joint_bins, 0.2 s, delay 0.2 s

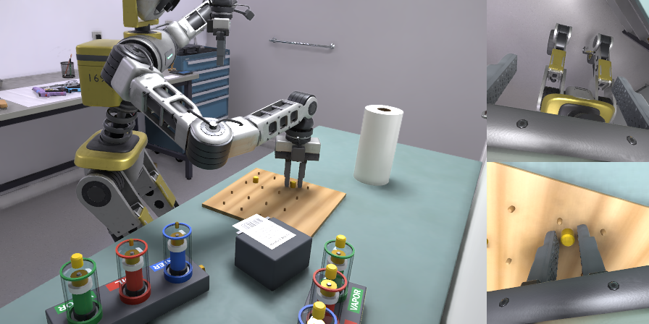R joints 61 42 -62 95 -111 99 140, 468 -212 24, 0 0 -100, 100 -5 0, 23. L joints 126 40 -82 126 -49 97 -89, 255 115 287, 0 0 -100, 0 -100 0, 110. Torso joints 376. Base. Camera 311 -1145 476, 2 92 -39, 100 0 5

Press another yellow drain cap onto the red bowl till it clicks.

128 128 128 128 128 128 128 0 128 128 128 128 128 128 128 255 128 128 128 128
